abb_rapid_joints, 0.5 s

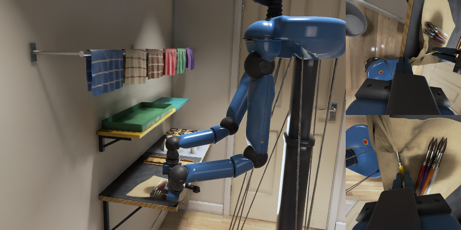R joints -36 18 67 2 -84 -66, 451 63 780, -1 3 -100, 98 20 0, 10. L joints 25 -8 93 34 -85 -24, 411 229 790, 26 -50 -83, -1 -86 51, 3. Torso joints 738. Base. Camera 106 1441 1468, 24 -95 -22, -97 -25 2
T_ROB_R: MoveAbsJ [-36.0,18.0,66.9,1.9,-84.1,-65.8], vmax, fine, tool0;
T_ROB_R: g_MoveTo 10.4;
T_ROB_L: MoveAbsJ [24.5,-7.8,93.2,34.4,-84.7,-24.2], vmax, fine, tool0;
T_ROB_L: g_MoveTo 3.1;
Set_torso [737.6];
Set_base [0.0,0.0,0.0];

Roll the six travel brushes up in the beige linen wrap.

T_ROB_R: MoveAbsJ [-35.9,18.0,66.9,1.7,-84.2,-65.7], vmax, fine, tool0;
T_ROB_R: g_MoveTo 0.0;
T_ROB_L: MoveAbsJ [24.2,-8.0,93.9,33.4,-85.0,-23.6], vmax, fine, tool0;
T_ROB_L: g_MoveTo 0.0;
